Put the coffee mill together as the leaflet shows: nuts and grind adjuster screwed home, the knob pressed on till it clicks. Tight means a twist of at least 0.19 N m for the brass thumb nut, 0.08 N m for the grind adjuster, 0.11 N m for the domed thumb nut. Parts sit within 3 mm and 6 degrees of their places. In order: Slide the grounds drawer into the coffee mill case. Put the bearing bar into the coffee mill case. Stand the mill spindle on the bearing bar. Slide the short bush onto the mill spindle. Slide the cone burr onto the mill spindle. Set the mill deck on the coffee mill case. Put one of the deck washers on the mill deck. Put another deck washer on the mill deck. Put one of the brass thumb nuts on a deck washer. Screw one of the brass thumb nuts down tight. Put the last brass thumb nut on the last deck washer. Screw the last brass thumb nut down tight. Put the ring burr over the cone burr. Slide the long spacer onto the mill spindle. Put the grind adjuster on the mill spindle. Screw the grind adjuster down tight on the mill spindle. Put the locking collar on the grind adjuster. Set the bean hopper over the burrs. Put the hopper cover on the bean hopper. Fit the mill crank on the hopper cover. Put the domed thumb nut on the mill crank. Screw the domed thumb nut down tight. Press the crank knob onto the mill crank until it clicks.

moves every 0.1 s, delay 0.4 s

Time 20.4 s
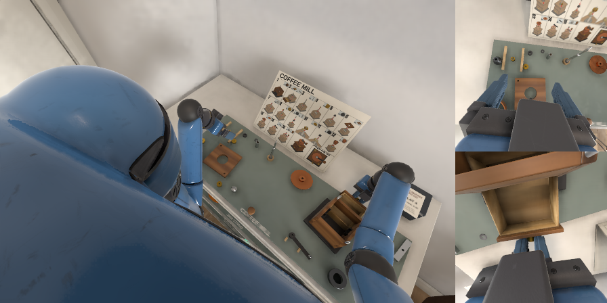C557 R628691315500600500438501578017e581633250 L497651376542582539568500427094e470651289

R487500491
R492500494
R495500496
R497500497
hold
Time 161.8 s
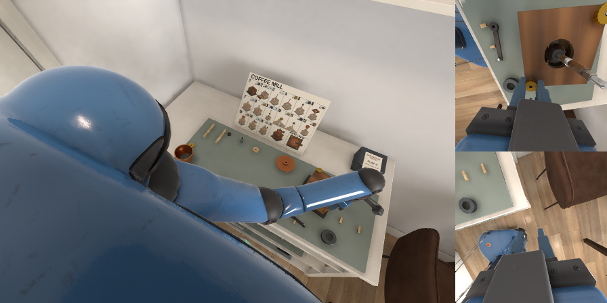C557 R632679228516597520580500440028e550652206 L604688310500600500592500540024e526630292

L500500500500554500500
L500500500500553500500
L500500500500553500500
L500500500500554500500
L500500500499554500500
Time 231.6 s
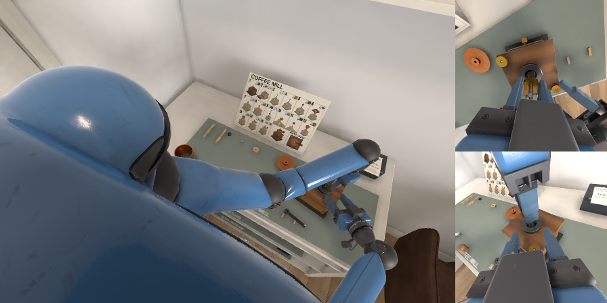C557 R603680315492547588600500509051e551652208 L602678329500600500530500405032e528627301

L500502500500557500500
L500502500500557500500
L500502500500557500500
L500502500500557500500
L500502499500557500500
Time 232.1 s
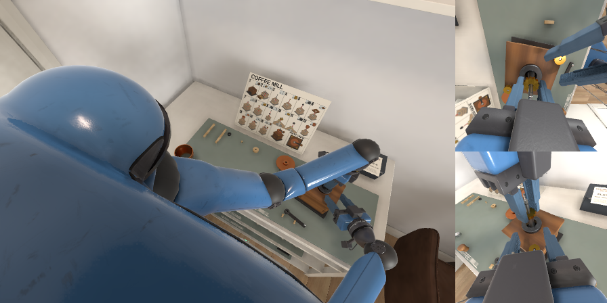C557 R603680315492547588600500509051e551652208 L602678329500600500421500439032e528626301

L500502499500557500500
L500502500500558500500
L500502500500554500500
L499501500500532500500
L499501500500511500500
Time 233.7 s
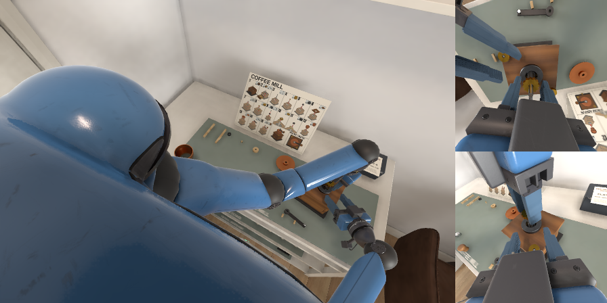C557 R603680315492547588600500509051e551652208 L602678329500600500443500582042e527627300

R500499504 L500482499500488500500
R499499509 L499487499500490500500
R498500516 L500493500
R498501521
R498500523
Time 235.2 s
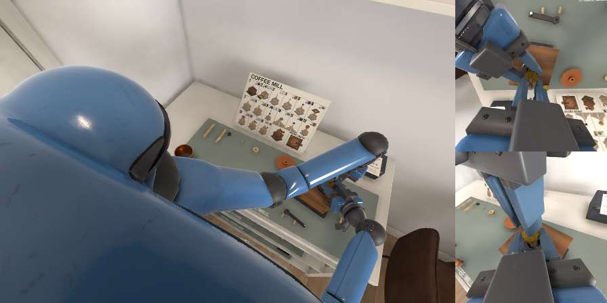C557 R602680330492547588600500509033e557651216 L602669329500600500427500568006e529626301

L500500500500456500500
L500500500500447500500
L500500500500444500500
L500500500500444500500
L500500500500445500500
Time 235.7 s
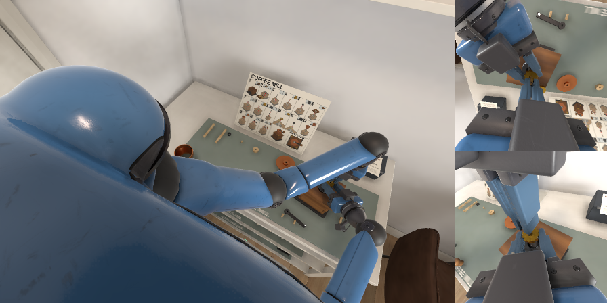C557 R602680330492547588600500509032e557651216 L602669329500600500408500538005e529626301

L500500500500445500500
L500500500500444500500
L500500500500444500500
L500500500500445500500
L500500500500445500500
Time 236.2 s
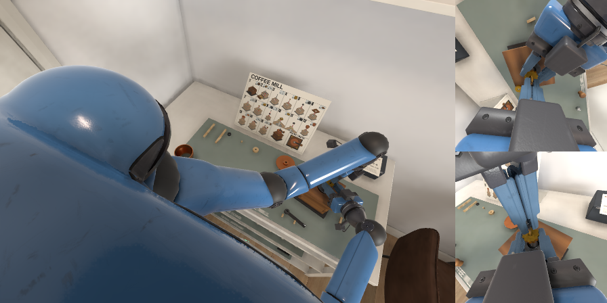C557 R602680330492547588600500509032e557651216 L602669329500600500416500446005e529626301

L500500500500444500500
L500500500500444500500
L500500500500445500500
L500500500501445499500
L500500500501445499500
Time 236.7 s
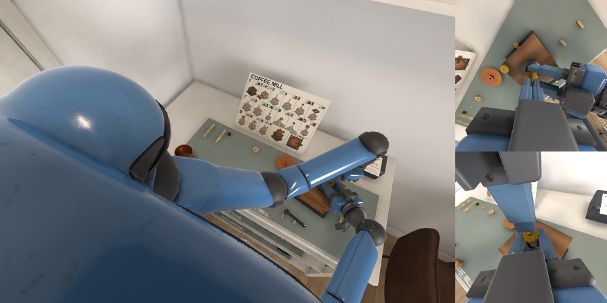C557 R602680330492547588600500509032e557651216 L602669329499600500508500400005e529625301

L500500500500444500500
L500500500500444500500
L500500500500445500500
L500500500500445500500
L500500500500444500500
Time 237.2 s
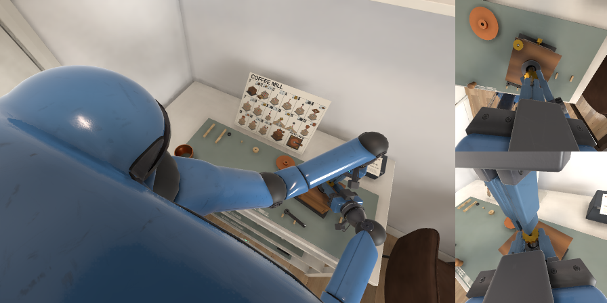C557 R602680330492547588600500509031e557651216 L602669329500600500595500469005e529625301

L500500500500444500500
L500500500501445500500
L500500500501445500500
L500500500501445499500
L499500500500449499500
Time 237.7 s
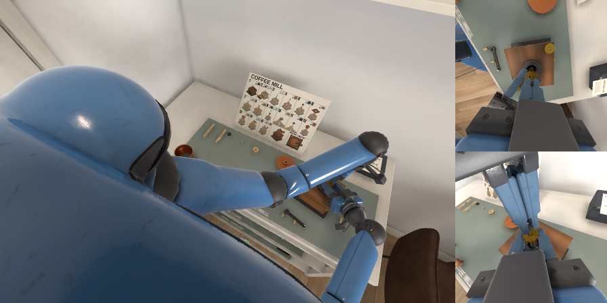C557 R602680330492547588600500509031e557651216 L602669329500600499572501569005e529625301

L499500500500468500500
hold
hold
L500500499500500500500
hold
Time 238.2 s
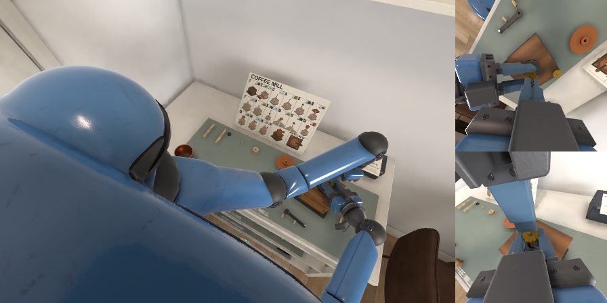C557 R602680330492547588600500509031e557651216 L602669329500600500489500599005e529626301

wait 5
L499500500500500500511
hold
hold
L500499500
L500499500500512500500
L500499499500532500500
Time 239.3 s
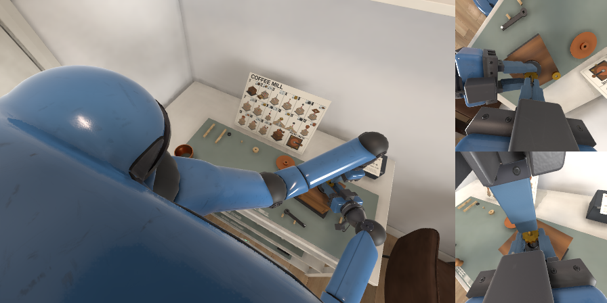C557 R602680330492547588600500509031e557651216 L602669329500600500488500599013e528626301

L500499499500546500500
L500499500500550500500
L500500500500550500500
L500500500500551500500
L499499500500551500500
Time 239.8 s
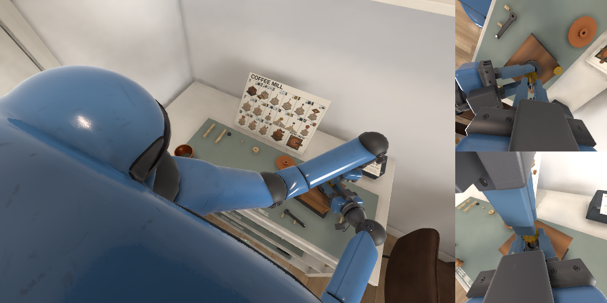C557 R602680330492547588600500509031e557651216 L602669329500600500531500595016e529626301

L499499500500551500500
L499500499500550500500
L500500499500550500500
L500499500500551500500
L500499500500551500500
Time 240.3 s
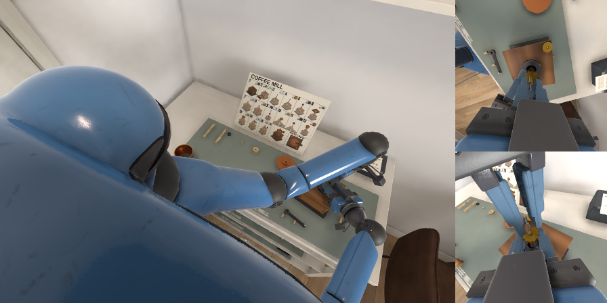C557 R602680330492547588600500509031e557651216 L602669329500600500596500527016e529626301

L500499500500550500500
L499500500500550500500
L499500500500551500500
L500499499500551500500
L500499499500539500484
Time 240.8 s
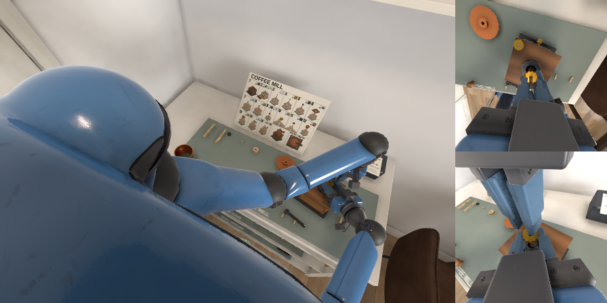C557 R602680330492547588600500509031e557651216 L602669329500600500582500443016e529626301

L499500499500518501500
L499500500
L500499500500500500500
hold
hold
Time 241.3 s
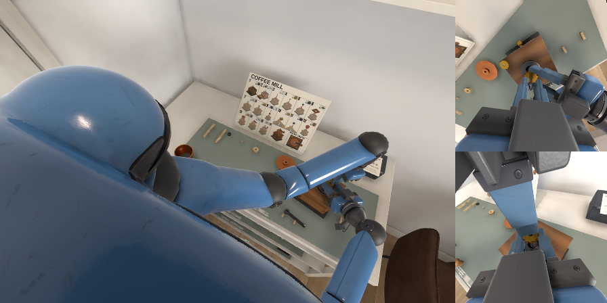C557 R602680330492547588600500509031e557651216 L602669329500600500512500401016e529626301

L500499500500489500500
L500499500500469500500
L500499500500456499500
L500499500500452499500
L500499500500451500500
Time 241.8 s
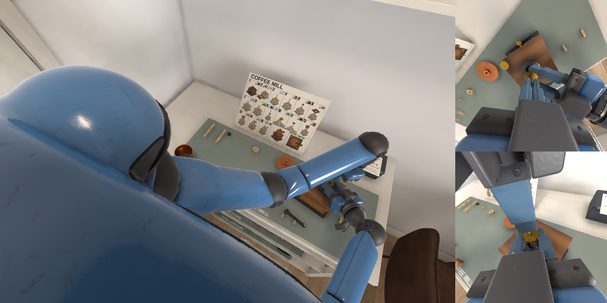C557 R602680330492547588600500509031e557651216 L602669329499600500519500402005e529625301

L500499500500451500500
L500500499501452500500
L500500499501452500500
R499498499 L500499500500454499500
L500499500500459499500
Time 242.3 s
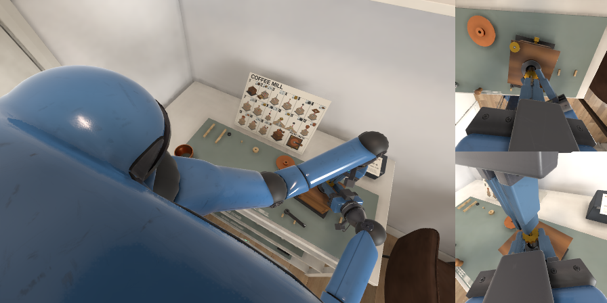C557 R602680330492547588600500509031e557651216 L602669329500600499589500454005e529625301

L500500500500462500500
L500500500500462500500
L500500500500462500500
L500500500501462500500
L500500500501471499500
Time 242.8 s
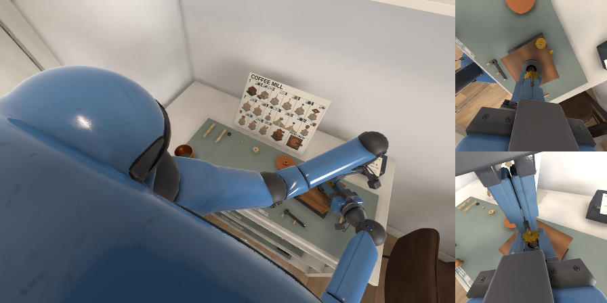C557 R602680330492547588600501509031e557651216 L602669329500600500594500535005e529625301

L500500500500486499500
hold
hold
R500498499501500499516 L500500500500500500513
hold
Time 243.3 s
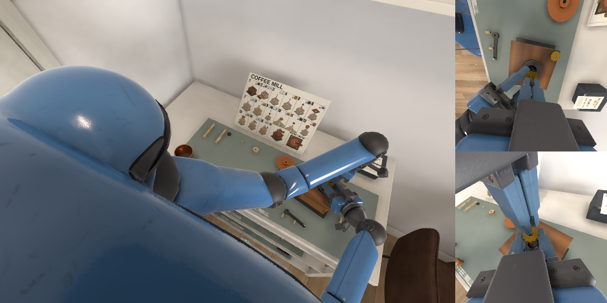C557 R602680330492547588600501509031e557651216 L602669329500600500561500579007e528626301

R500498499501501500500
hold
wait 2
L500499499
R500500496 L500496499
R500499491 L500493500
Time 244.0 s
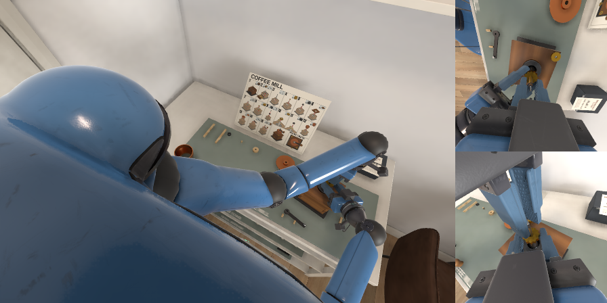C557 R602679330492547588600500509047e557651215 L602669329500600500560500580020e529626301

R501498484 L500489500
R502497478 L499486500
R502496476 L499488499
R502496478 L500492500
R501498484 L500496500
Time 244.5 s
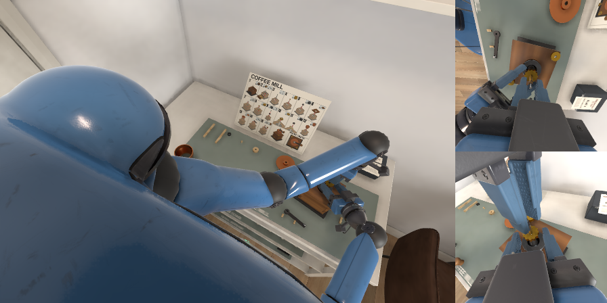C557 R602679327492547588600500509047e555651213 L602667329500600500561500580020e529625301

R500499491
R500500496
hold
hold
R500499500
